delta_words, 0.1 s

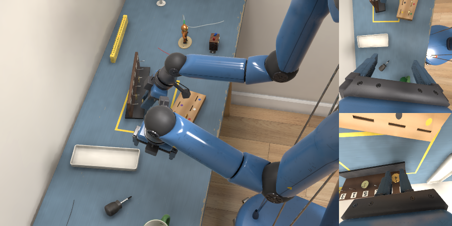R -156 1344 1091, -50 86 5, -8 2 -100, 24. L -107 1174 790, -13 94 31, 92 23 -32, 94. Base. Camera 1401, -5 79 61, 100 6 0

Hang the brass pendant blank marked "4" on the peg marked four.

R left 6 down 1 near 11 tipaway 0 close 24 L right 0 B500500500
